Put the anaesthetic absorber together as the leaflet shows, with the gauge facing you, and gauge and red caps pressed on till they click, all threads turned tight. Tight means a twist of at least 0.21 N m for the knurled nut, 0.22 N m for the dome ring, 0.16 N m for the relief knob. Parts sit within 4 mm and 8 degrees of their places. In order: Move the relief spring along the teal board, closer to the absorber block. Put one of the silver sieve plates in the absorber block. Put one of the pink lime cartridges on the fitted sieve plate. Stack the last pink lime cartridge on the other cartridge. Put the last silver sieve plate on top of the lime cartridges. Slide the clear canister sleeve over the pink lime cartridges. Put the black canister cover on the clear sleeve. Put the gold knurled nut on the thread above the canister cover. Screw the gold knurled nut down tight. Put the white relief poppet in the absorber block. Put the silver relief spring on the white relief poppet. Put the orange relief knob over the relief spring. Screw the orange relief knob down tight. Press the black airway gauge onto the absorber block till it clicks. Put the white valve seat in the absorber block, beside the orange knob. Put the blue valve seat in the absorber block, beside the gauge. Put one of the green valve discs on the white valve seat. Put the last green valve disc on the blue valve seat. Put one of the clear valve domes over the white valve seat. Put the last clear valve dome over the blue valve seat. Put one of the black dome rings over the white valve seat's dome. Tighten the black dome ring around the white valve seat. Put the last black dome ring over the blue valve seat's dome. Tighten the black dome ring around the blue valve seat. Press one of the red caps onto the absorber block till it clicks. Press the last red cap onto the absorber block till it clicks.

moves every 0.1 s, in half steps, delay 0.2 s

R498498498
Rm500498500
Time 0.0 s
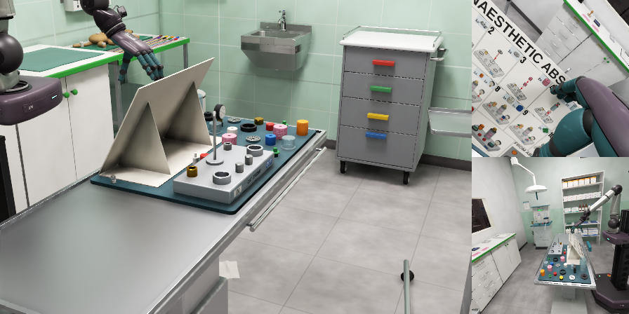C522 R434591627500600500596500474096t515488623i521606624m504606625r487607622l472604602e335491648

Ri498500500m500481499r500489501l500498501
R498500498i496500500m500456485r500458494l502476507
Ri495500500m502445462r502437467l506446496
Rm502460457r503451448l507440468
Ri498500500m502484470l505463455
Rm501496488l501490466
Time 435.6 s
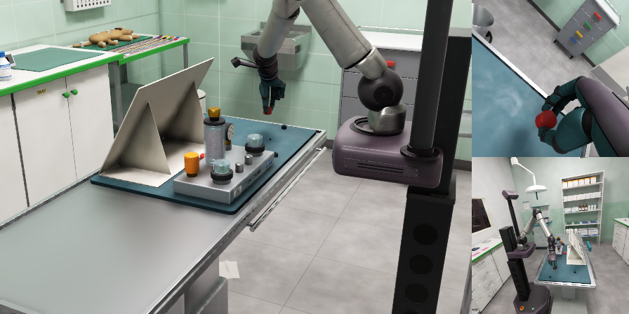C522 R526629694500600500523500597020t515529624i524564625m506565625r490540559l479540554e546518601

R478458395500452500500r500501499l500501498
R479466385500450500500
R483472377498450501500e619460469
R484478371498452501500r499501499e624466485
R487484367498452501500
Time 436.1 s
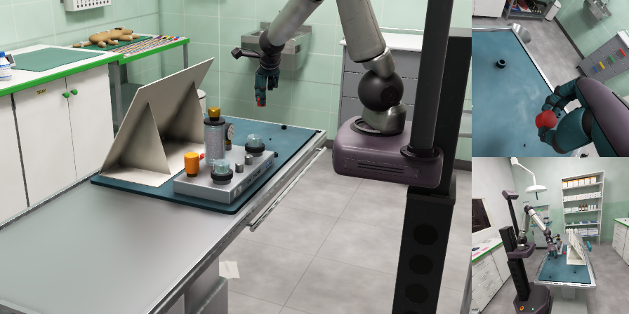C522 R520618670500600501483499599020t515529624i524564625m506565625r490542557l478542551e568508590

R489490364499454498500
R489494361499454498500
R489498361499454498500
R490502362498454501500
R490504362498454501500
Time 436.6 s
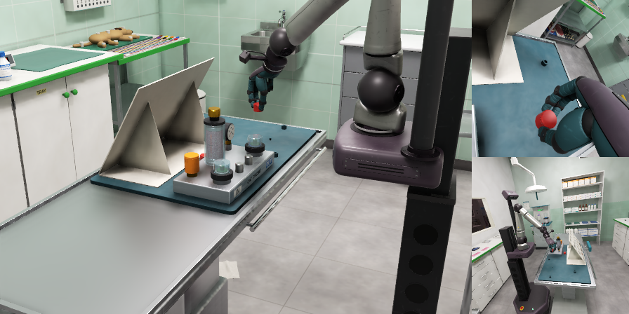C522 R517616641500600501452499588020t515529624i524564625m506565625r490543556l478542551e593503598

R488506362498454501500
R487510360500452500500
R486514363500452500500
R484518367497452499500
R479522375497452499500
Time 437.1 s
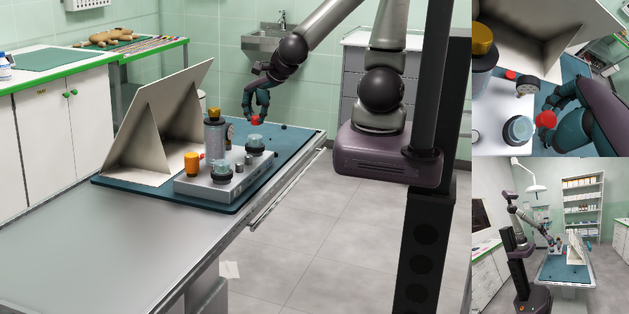C522 R515617615500600501428499569020t515529624i524564625m506565625r490543556l478542551e598503606

R473524383497452499500
R467528399500450500500
R463532419498450501500
R462538443498454501500e455518393
R467546469498462501500e453530368
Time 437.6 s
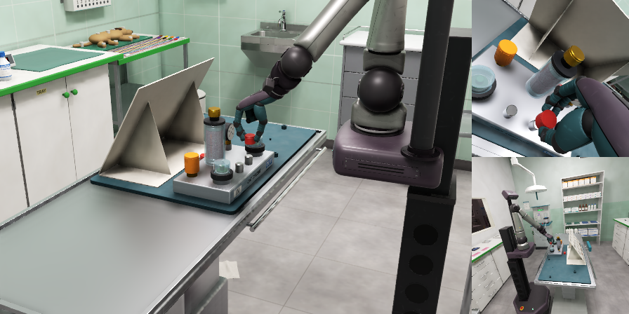C522 R509622590500600501408499540020t515529624i524564625m506565625r490543556l478542551e591504591

R477540487498472501500e464536370
Re479528411
hold
hold
R501500504
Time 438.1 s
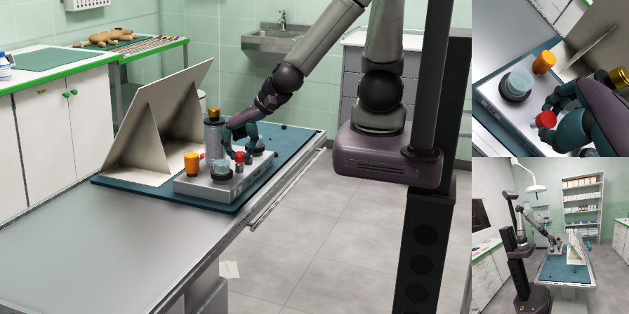C522 R504630584500600500402500518020t515529624i524564625m506565625r490543556l478542551e585509571

hold
hold
R501504502e496508483
R502510503497500499500e493516464
R502516503
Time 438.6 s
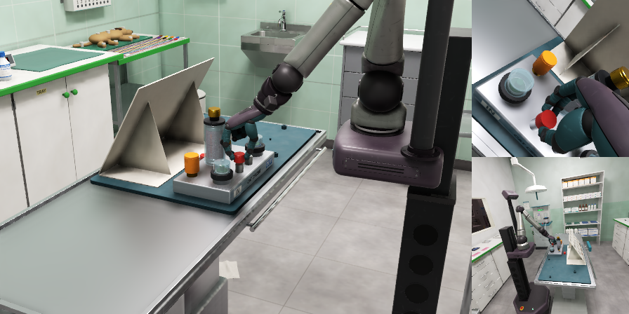C522 R504630584499600500402499518020t515529624i524564625m506565625r490543556l478542551e584509569

R502520503
R501522502
R501522502
R501516502
hold
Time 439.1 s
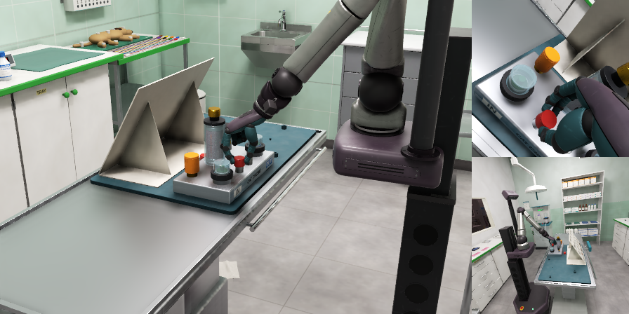C522 R504634584500600499402500518020t515529624i524564625m506565625r490543556l478542551e582515557

hold
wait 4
R502500503
hold
hold
hold
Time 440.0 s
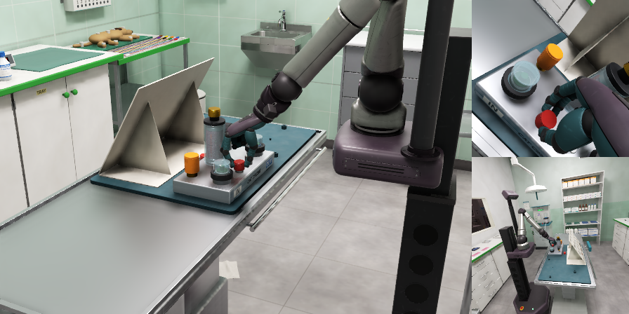C522 R504636584500600499402500518020t515529624i524564625m506564625r490543556l478542551e581517554

R501504502
R501510502
R501516502
R502520503
R502522503
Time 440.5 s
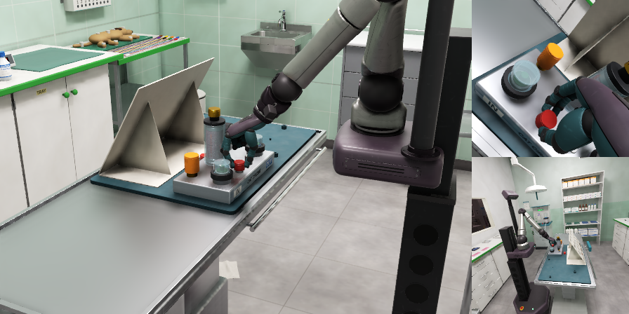C522 R504636584499600499402500518020t515529624i524564625m506564625r490543556l478542551e580518553

R502524503
hold
hold
hold
hold
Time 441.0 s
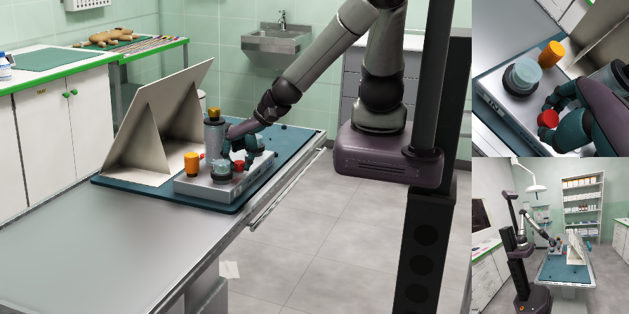C522 R503638584499600498402499518020t516529624i524564625m506563624r490543556l478542551e579521549

R502506503e497508492
R502500503e502498503
R502494503e505492511
R502492503
hold
R501494502
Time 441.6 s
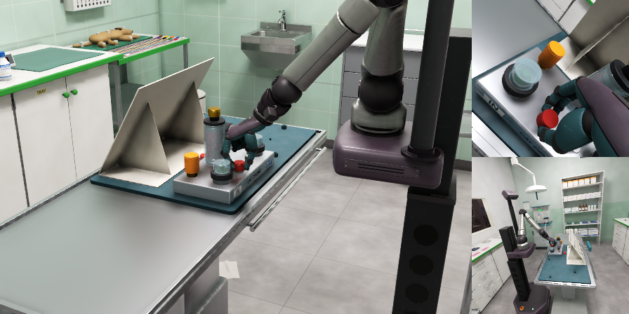C522 R504637584500600499402500518020t516529624i524564625m506563625r490543556l478542551e580520551

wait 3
R501498502t501513496i499494498m500494497
Rt500501500i500501500m500499500
Rt500498500i500502500m500502500
Rt500497500i500504500m500504500
Rt500493500i500508500m500509500r500499502l500499501
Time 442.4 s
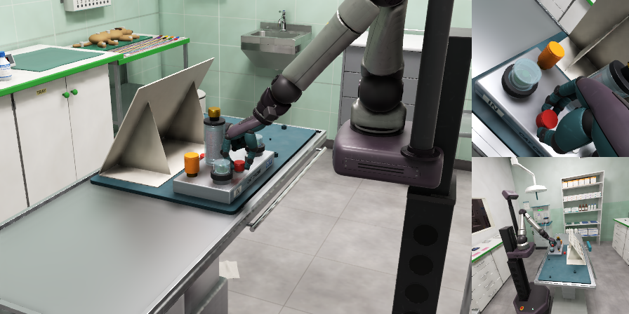C522 R503637584500600499402500518024t516526624i524566625m506564625r490543556l478542551e580520551

Rt499493499r501497503l501498505
Rt499496500i499504500r500498506l500499504
Rr500499504l501498504
R502494503m501500500r500500503l501499504
R502482503t500501500r500500502l501499504
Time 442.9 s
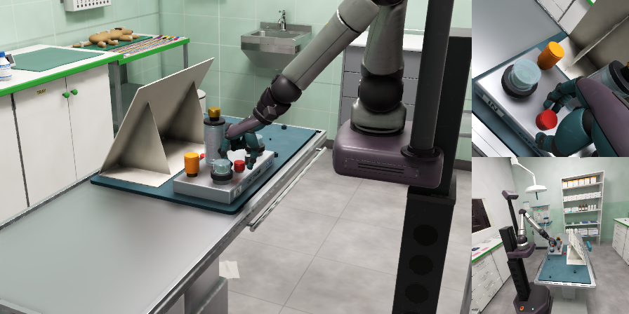C522 R503637584500600499402500518039t515519624i524573625m506573625r490540561l478540555e580519551

R507466507500494500500r500500502
R518454517500482500500r500500502
R531454537500470500500r500500502
R545458564500462500500e535450614
R546462584500458500500r500500501e530458622
